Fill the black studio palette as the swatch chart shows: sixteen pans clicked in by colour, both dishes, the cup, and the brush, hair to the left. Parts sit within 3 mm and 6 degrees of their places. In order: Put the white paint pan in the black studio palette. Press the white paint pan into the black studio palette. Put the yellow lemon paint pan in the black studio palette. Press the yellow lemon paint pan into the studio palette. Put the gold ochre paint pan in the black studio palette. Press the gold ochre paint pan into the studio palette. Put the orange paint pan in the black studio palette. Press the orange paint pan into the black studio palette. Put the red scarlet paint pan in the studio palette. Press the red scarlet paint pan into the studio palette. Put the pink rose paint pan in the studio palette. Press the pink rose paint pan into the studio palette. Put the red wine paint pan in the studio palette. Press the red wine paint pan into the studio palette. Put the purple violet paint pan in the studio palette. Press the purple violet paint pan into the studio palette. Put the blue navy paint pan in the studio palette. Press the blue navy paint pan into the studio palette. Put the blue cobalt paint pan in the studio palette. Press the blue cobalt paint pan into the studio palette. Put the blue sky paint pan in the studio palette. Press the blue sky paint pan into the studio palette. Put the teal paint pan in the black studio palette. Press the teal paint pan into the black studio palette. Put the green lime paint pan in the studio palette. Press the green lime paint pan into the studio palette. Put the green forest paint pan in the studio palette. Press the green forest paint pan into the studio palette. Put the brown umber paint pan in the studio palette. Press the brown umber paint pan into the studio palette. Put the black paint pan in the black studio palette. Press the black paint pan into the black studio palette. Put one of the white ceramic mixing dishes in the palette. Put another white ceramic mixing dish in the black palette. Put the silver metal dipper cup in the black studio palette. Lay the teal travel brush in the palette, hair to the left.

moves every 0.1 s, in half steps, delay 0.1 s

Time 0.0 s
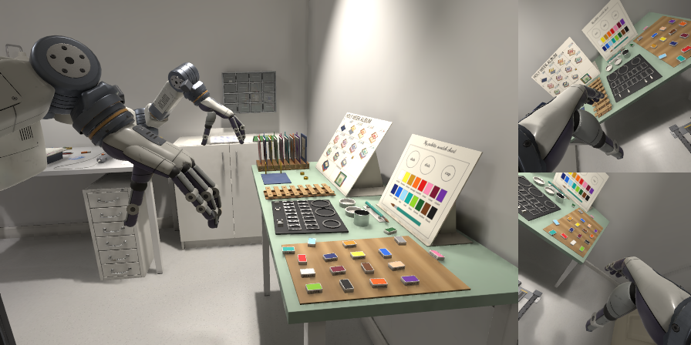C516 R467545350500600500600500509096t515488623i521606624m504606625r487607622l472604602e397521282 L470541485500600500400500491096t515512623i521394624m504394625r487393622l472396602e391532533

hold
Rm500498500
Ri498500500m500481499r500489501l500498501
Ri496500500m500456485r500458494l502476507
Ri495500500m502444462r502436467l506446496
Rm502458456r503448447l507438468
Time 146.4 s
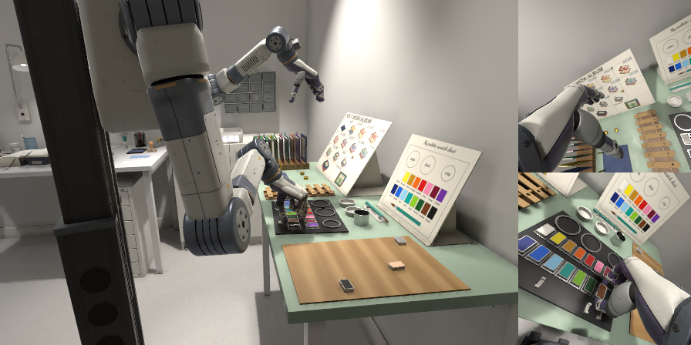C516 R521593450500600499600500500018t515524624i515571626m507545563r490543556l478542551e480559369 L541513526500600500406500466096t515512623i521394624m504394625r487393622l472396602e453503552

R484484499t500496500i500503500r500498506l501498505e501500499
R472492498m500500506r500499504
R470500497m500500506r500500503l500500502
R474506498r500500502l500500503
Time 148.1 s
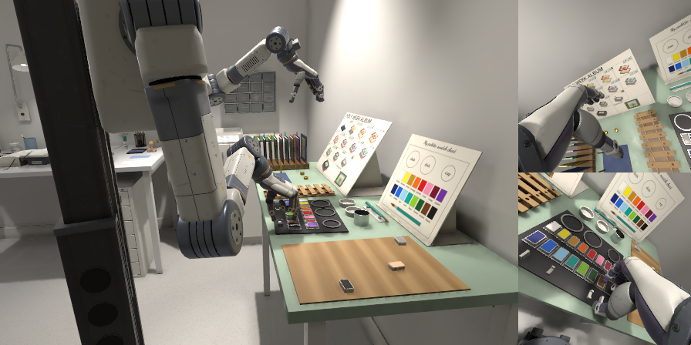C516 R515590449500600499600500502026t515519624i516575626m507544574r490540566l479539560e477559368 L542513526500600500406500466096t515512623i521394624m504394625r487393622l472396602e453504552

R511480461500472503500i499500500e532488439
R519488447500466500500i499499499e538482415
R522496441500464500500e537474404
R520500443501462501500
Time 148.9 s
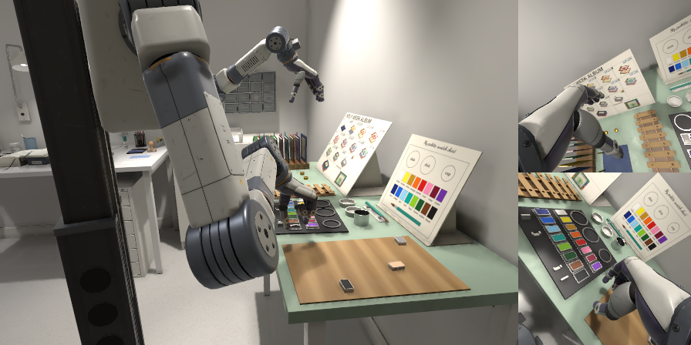C516 R522587428500600499587500548025t515519624i515575625m507544574r490540566l479539560e490549336 L541513526500600500406500466096t515512623i521394624m504394625r487393622l472396602e453503552

R519500441501464501500
R520500443500462500500
R522500441500462500500
R522500441501462501500
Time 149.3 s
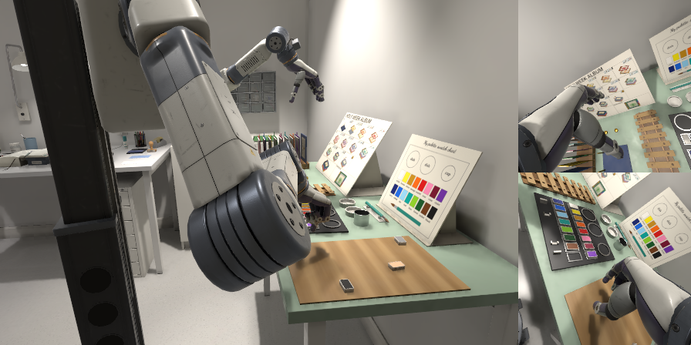C516 R526587416501600499571500570025t515519624i515575625m507544574r490540566l479539560e496535318 L541513526500600500406500466096t515512623i521394624m504394625r487393622l472396602e453503552

R520502440501462501500
R520502443500462500500
R519502441500462500500
R522500441501462501500
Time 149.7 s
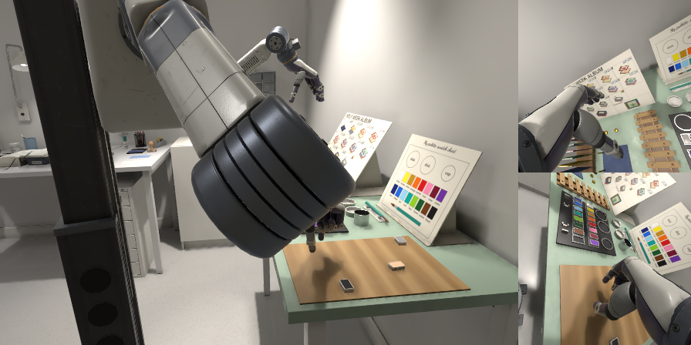C516 R531587404501600499549500587025t515519624i515575625m507544574r490540566l479539560e502517306 L541513526500600500406500466096t515512623i521394624m504394625r487393622l472396602e453503552

R522500441500464503500
R522500441499464501500
R519502441500462500500
R520504440500462500500
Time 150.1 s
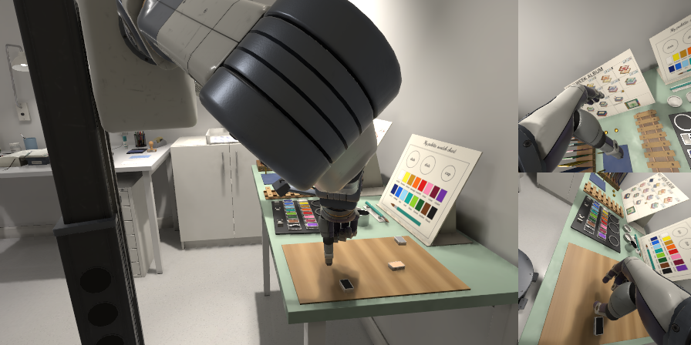C516 R535587391500600499524501597025t515519624i515575625m507544574r490540566l479539560e505502300 L541513526500600500406500466096t515512623i521394624m504394625r487393622l472396602e453503552

R520506443501462501500
R519512447501462501500
R513520463501468501500
R506526479500474500500
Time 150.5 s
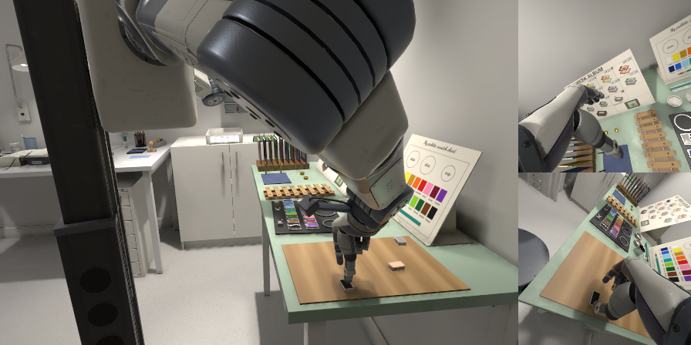C516 R539589379500600500497500600025t515519624i515575625m507544574r490540566l479539560e506496298 L541513526500600500406500466096t515512623i521394624m504394625r487393622l472396602e453503552

R501520493500484500500
hold
hold
hold
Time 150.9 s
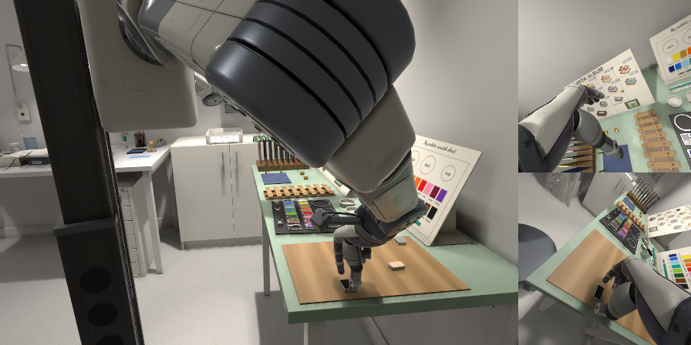C516 R540592378500600500488500599025t515519624i515575625m507544574r490540566l479539560e507498299 L542513526500600500406500466096t515512623i521394624m504394625r487393622l472396602e453503552

R503514500t501503500i500498500
R503524500t501507499i501494499m500500498r500500498l500500498
R503520500t500502500i500499500m500500501r499500500l500499500
Rt500506499i500495499m500500499r500500499l500500499
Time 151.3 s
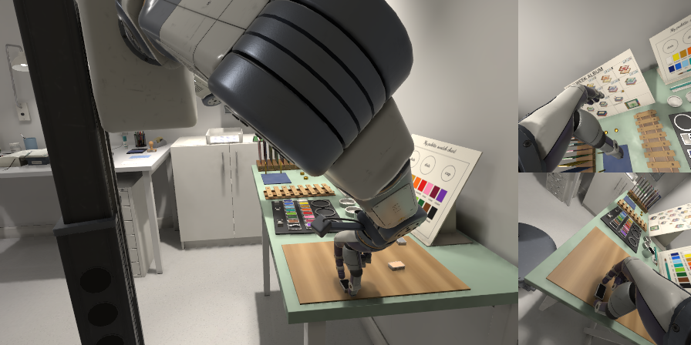C516 R540595378500600500488500599019t515523624i516571625m507544573r490540565l479539559e507500300 L541513526500600500406500466096t515512623i521394624m504394625r487393622l472396602e453503552

Rt500501500i499500500m500500501r500500501l500500501
Rt500505499i500495499m500500499r500500499l500501499
Rt500497501i500502501m499500501r500500501l500500501
Rt500502501i500497501
Rt500501500i500500501
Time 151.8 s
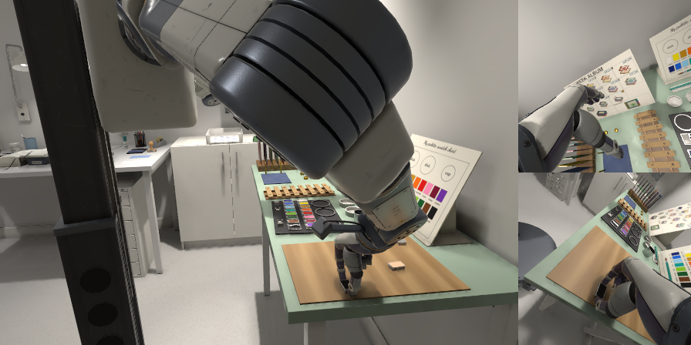C516 R540595378500600500488500599017t515524624i515570625m506543573r490540565l478539559e507500300 L541513526500600500406500466096t515512623i521394624m504394625r487393622l472396602e453503552

Rt500507499i500494499m500500498r500500498l501500498
Rt501510498i501491498m500500497r500500497
R500498500499502501500i501491498
R500486503500508500500m500500497r500500497l501500497
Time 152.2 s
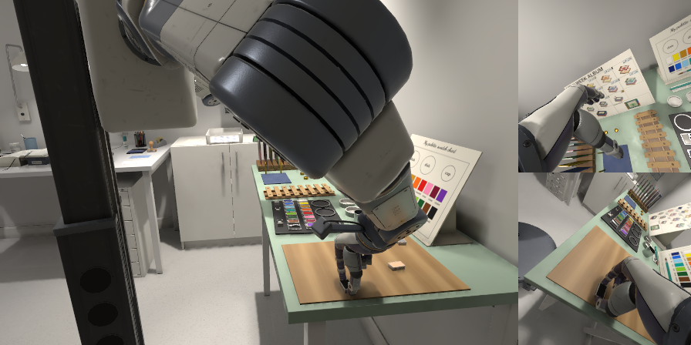C516 R540595378500600500488500599013t515528624i515568625m506543571r490540564l479539558e507500300 L541513526500600500406500466096t515512623i521394624m504394625r487393622l472396602e453503552

R499472507500514500500t500507498m500500497r500500497
R494468521499524499500m500500497
R489472539499532499500m500500497r500500497l500500498
R485480549500536500500
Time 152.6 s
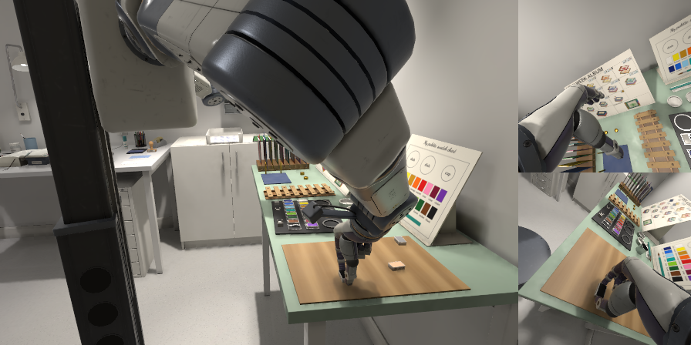C516 R539590381500600499501501600013t515527624i515568625m506543568r490540561l479539555e506497299 L541513526500600500406500466096t515512623i521394624m504394625r487393622l472396602e453503552

R484490553501538501500m500500497r500501497l500500498
R484496556501540501500
R484498556500540500500m500501497r500501498l500501498
R485498554500538500500e496548519
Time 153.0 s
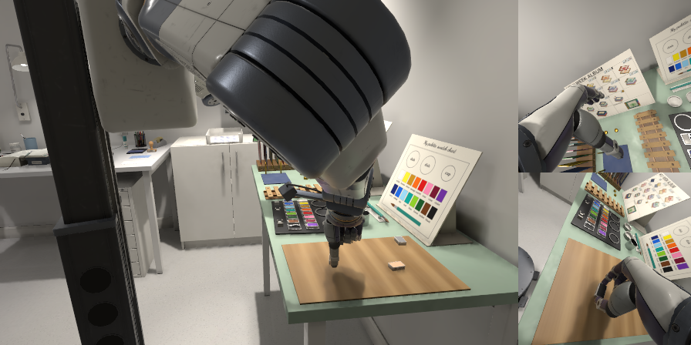C516 R536588392499600499528501596013t515527624i515568625m506543565r490541558l479539553e507500300 L542513526500600500406500466096t515512623i521394624m504394625r487393622l472396602e453503552

R485500554500538500500e495556523
R487500556500540497500m500501499r499501499l500501499
R485500554500540497500
R485500554500540500500
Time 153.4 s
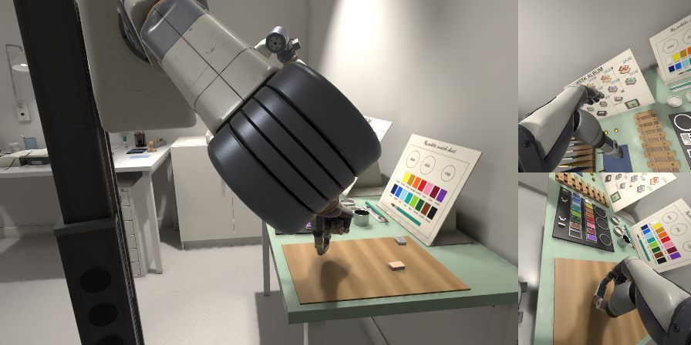C516 R533588404500600500554501584014t515527624i515568625m506545563r490541557l478541551e505512305 L541513526500600500406500466096t515512623i521394624m504394625r487393622l472396602e453503552

R485500554500538500500r500502499l500501500
R485500554499538499500
R485500554499538499500
R484500556500538500500
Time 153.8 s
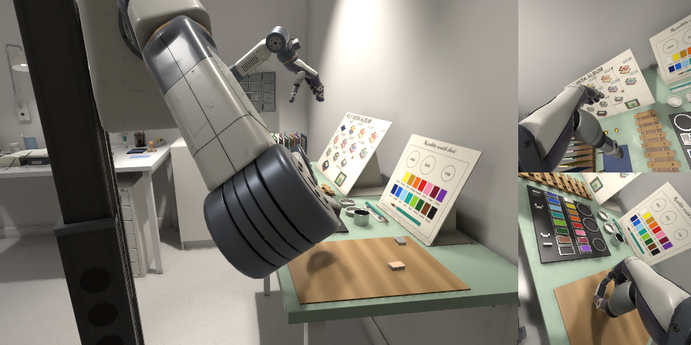C516 R530588415500600499575501566014t515527624i515568625m506545563r490543556l478542551e501528315 L541513526500600500406500466096t515512623i521394624m504394625r487393622l472396602e453503552

R485500554500538500500
R485500554499538499500
R485502554499538499500e476560587
R482502554500538500500e478550589
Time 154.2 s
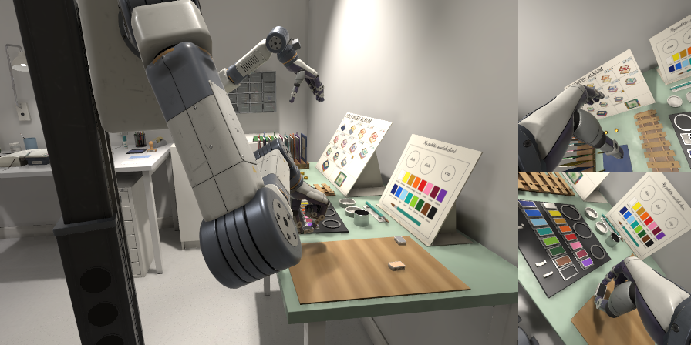C516 R527588426500600500591501542014t515527624i515568625m506545563r490543556l478542551e496544330 L541513526500600500406500466096t515512623i521394624m504394625r487393622l472396602e453503552

R484502556500538500500
R484504556499538499500
R485508552499536499500
R487514540500532500500
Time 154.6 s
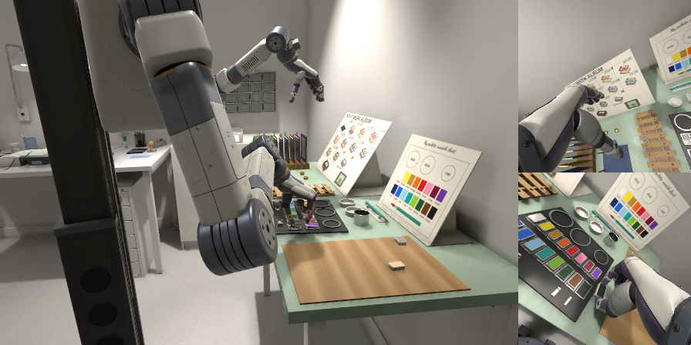C516 R523589438500600500599500515014t515527624i515568625m506545563r490543556l478542551e490553350 L541513526500600500406500466096t515512623i521394624m504394625r487393622l472396602e453503552

R491520527500524500500
R496514513499514499500t502508498
hold
hold
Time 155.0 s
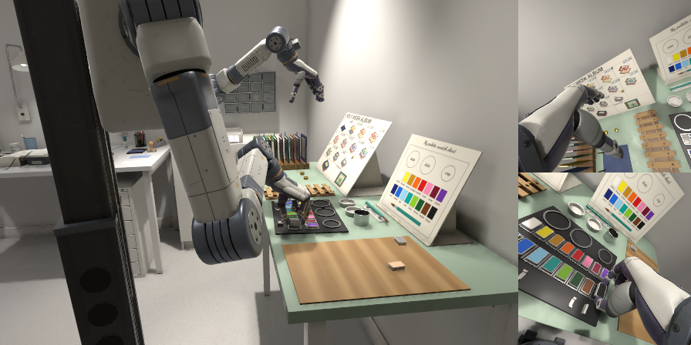C516 R522591443500600499600500500014t516528624i515568625m506545563r490543556l478542551e485557361 L541513526500600500406500466096t515512623i521394624m504394625r487393622l472396602e453503552

R497504500
R496508502500502500500
R497512500
R499514499t500507499
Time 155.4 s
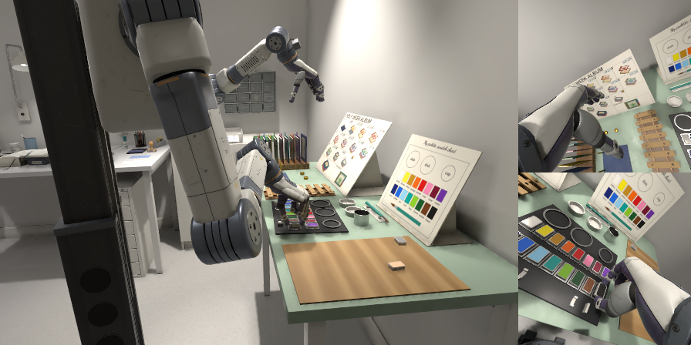C516 R521593443500600499600500499014t516528624i515568625m506545563r490543556l478542551e485557361 L541513526500600500406500466096t515512623i521394624m504394625r487393622l472396602e453503552

hold
hold
R500502500
hold
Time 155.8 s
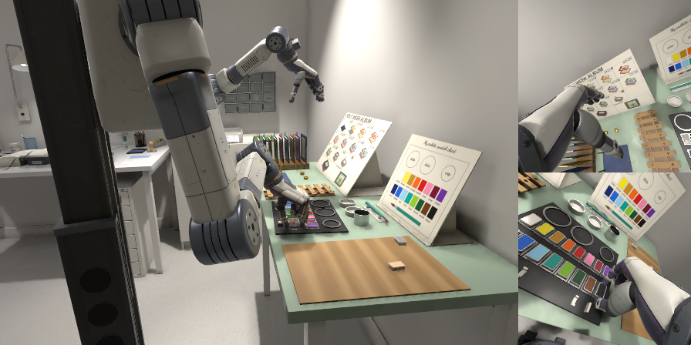C516 R521594443500600499600500499014t516527624i515568625m506545563r490543556l478542551e484557361 L541513526500600500406500466096t515512623i521394624m504394625r487393622l472396602e453503552

Rt500506499i501494499
Rt500502500i500498500
R500500500t500499500i500501500
R500498500t500497500i500503500
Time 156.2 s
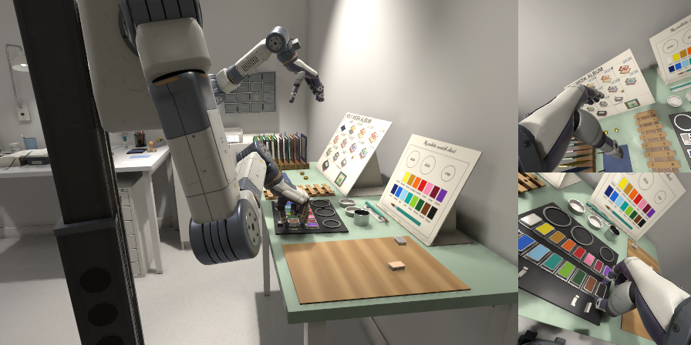C516 R521594443500600499600500499015t516527624i515569625m506545563r490543556l478542551e484557361 L541513526500600500406500466096t515512623i521394624m504394625r487393622l472396602e453503552

R500496500t500495500i500505500
R500488500t500492500i500507500m500499505r500498504l501498502
R497482500t500494500i500504500m500498507l500499503
R486484501i500501500m500499508r500498507l501498506e501500499
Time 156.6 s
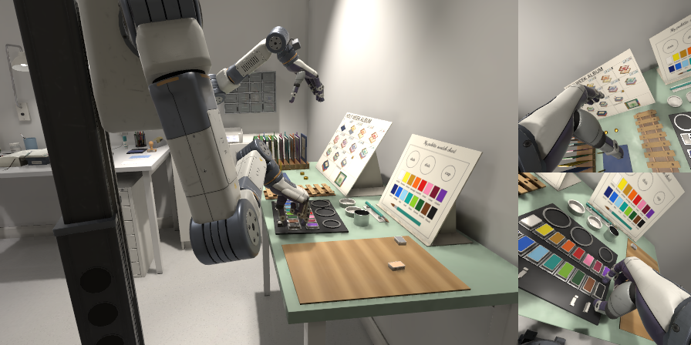C516 R521592443500600499600500499024t516521624i515575625m506544565r490542558l478541552e484557361 L541513526500600500406500466096t515512623i521394624m504394625r487393622l472396602e453503552

R473490500m500500506r500500504l500500504e494502497
R470498500m500500505r500500502e490502496
R473506500t499500500r500500502l500500502
R486514501r500500502
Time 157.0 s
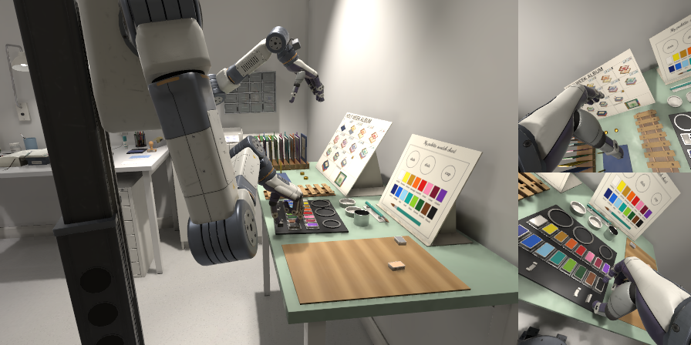C516 R516591443500600499600500499025t516519624i515575625m506543573r490541562l478540557e483557361 L541513526500600500406500466096t515512623i521394624m504394625r487393622l472396602e453503552

R494518500
R499520499r500500502l501500501
R499526499
hold
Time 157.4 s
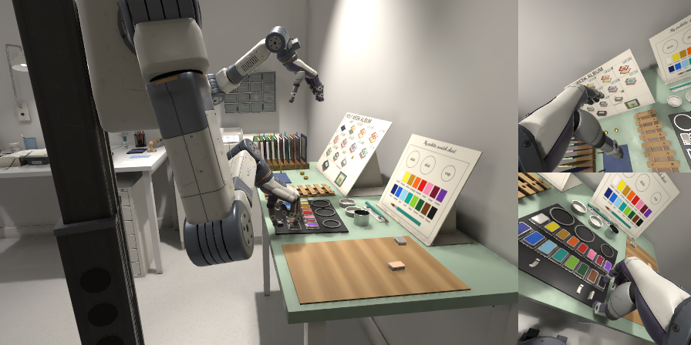C516 R515592443502600500600498499025t515519624i515574625m506543574r490541565l479540559e482558361 L541513526500600500406500466096t515512623i521394624m504394625r487393622l472396602e453503552

R496520499r500499501l500499501
R496504499i500502501
R497490497499498507500
R500488500i500501501
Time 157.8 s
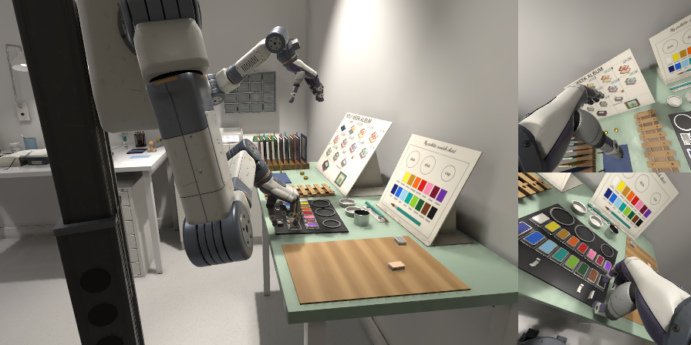C516 R515592443501600499600499499026t515519624i515576625m506543574r490540566l479539560e482558361 L541513526500600500406500466096t515512623i521394624m504394625r487393622l472396602e453503552

Ri500499500
hold
R500498500
hold
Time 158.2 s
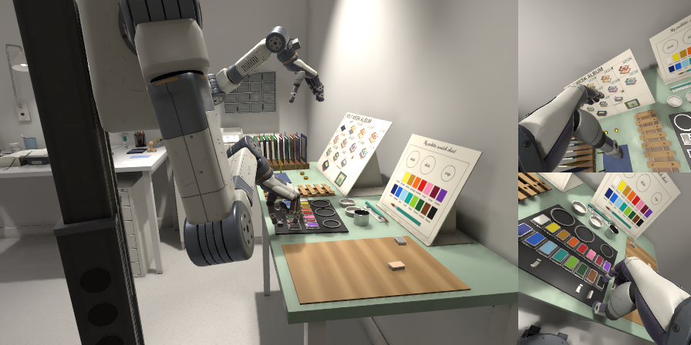C516 R515590443500600500600500500026t515519624i515575625m506543574r490540566l478539560e482558361 L541513526500600500406500466096t515512623i521394624m504394625r487393622l472396602e453503552

hold
R510492507t500488500i500512500
R522486518500498500500
R545488534500492500500
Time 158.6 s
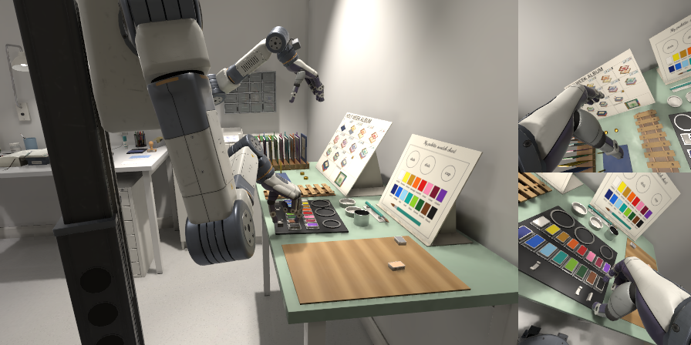C516 R516589444500600500600500500033t515514625i515581626m506543574r490540566l478539560e482558362 L541513526500600500406500466096t515512623i521394624m504394625r487393622l472396602e453503552

R564494549500484500500e551490533
R579496559500480500500e561484540
R583498563501478499500e561480543
R585500565501478499500
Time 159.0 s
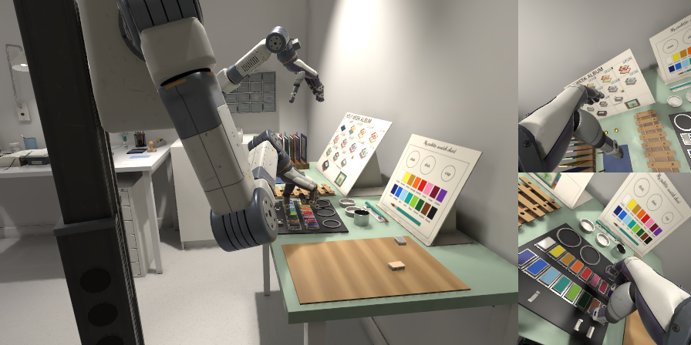C516 R530588454500600499599500511043t515507624i515587625m506543574r490540566l478539560e492556369 L542513526500600500406500466096t515512623i521394624m504394625r487393622l472396602e453503552

R586500566501476499500
R585498565501476501500
R585498565503478500500
R586500566501478499500e554462550
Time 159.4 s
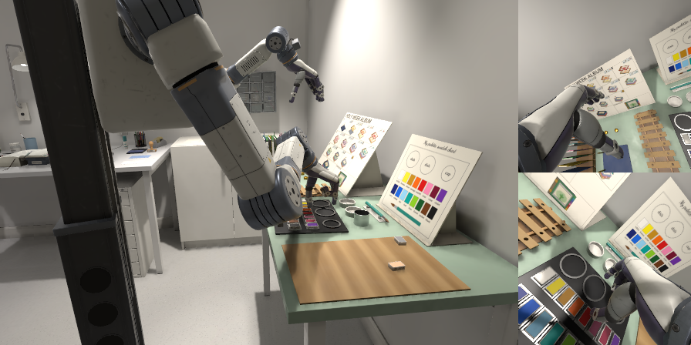C516 R548588468499600499596501528044t515507624i515587625m506543574r490540566l478539560e503550379 L541513526500600500406500466096t515512623i521394624m504394625r487393622l472396602e453503552

R585502565501476499500e553456552
R582502562501478499500
R571506555503480500500
R550514541503486500500e530464538
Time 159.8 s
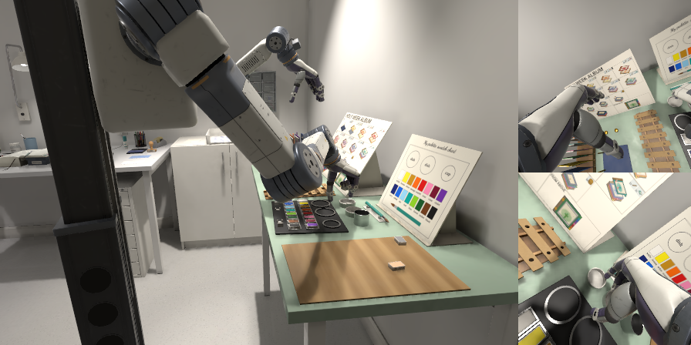C516 R565588481500600500590500543044t515507624i515587625m506543574r490540566l478539560e514542391 L542513526500600500406500466096t515512623i521394624m504394625r487393622l472396602e453503552

R529520522e526472519
R513516507501498499500e514486505
hold
hold
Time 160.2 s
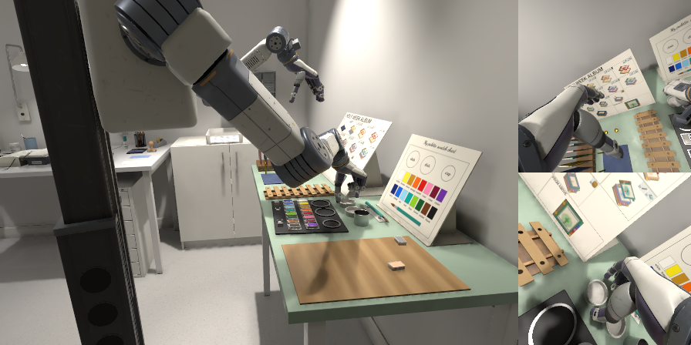C516 R571591486500600500588500547044t515507624i515587625m506543574r490540566l478539560e519535396 L542513526500600500406500466096t515512623i521394624m504394625r487393622l472396602e453503552

hold
R500516500e504496501
R499528501499500499500e510490504
R500522500
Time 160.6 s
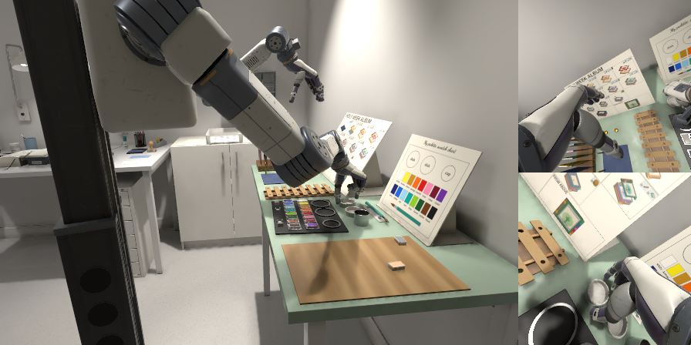C516 R571593486500600500588500547044t515507624i515587625m506543574r490540566l478539560e519535396 L541513526500600500406500466096t515512623i521394624m504394625r487393622l472396602e453503552

hold
hold
hold
Rt500512500i500488500
hold
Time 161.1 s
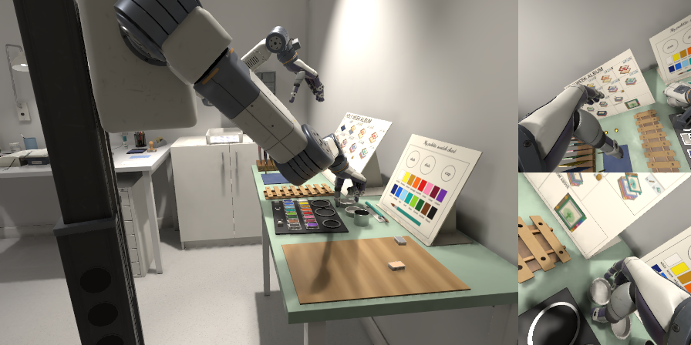C516 R571595486501600500588500547043t515507624i515587625m506543574r490540566l478539560e520534396 L541513526500600500406500466096t515512623i521394624m504394625r487393622l472396602e453503552

Rt500511500i500489500
Rt501502500i501498500
Rt501508499i501492499m500500498r500500497l501501498
Rt501514498i502486498m500500497
R500492500i501485498m500500497r500500497l501500497
R497476500t501517497i502483497m500500497r500500497l501500497
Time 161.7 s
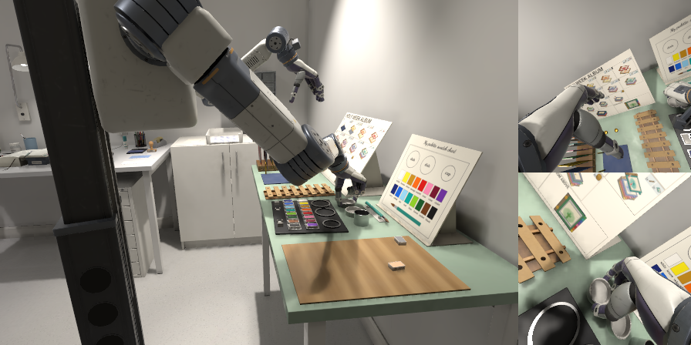C516 R571595486500600500588500547031t515515624i515578626m506543572r490540564l479539558e520534396 L541513526500600500406500466096t515512623i521394624m504394625r487393622l472396602e453503552

R479462499m500500497r500500497
R446460502m500500497r500500497l500500498
R418470503i501483497m500500497r500500497l500500498
R402490502499500501500
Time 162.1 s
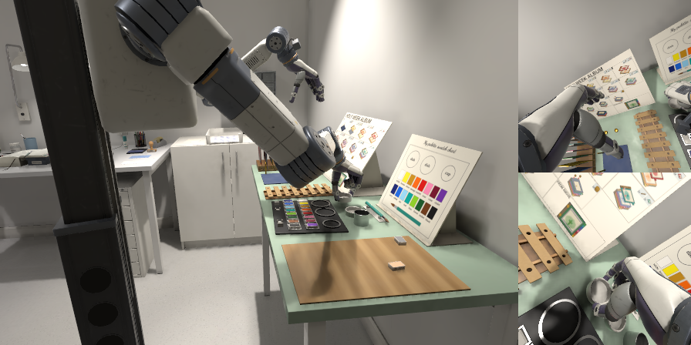C516 R566589486501600500588499547030t515515624i516578625m506543569r490540561l479539555e520535394 L542513526500600500406500466096t515512623i521394624m504394625r487393622l472396602e453503552

R417508502m500500497r500501497l500501498e477522490
R446522502
R476522499m500500497l500501498
hold
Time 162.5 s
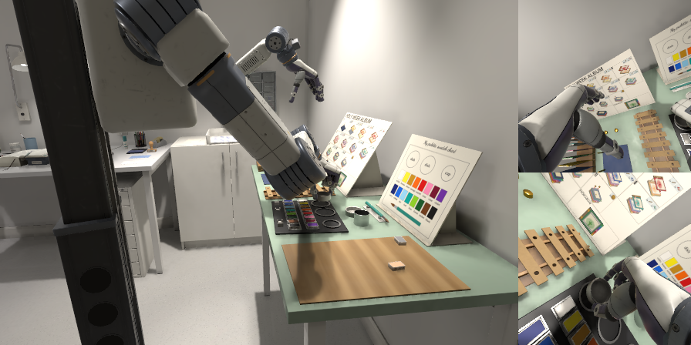C516 R549589486501600500588500547030t515515624i515578625m506544565r490540558l479540553e515540392 L541513526500600500406500466096t515512623i521394624m504394625r487393622l472396602e453503552

Rm500501498r500501499l500501499
hold
hold
R500504500m500501500r499501499l500501499
R501508499
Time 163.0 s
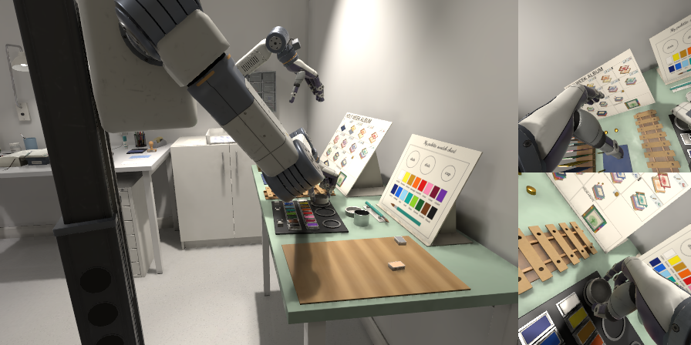C516 R548591486500600500588500547031t515515624i515578625m506544563r490541557l478541551e514541391 L541513526500600500406500466096t515512623i521394624m504394625r487393622l472396602e453503552

R501514499
R501516499
hold
hold
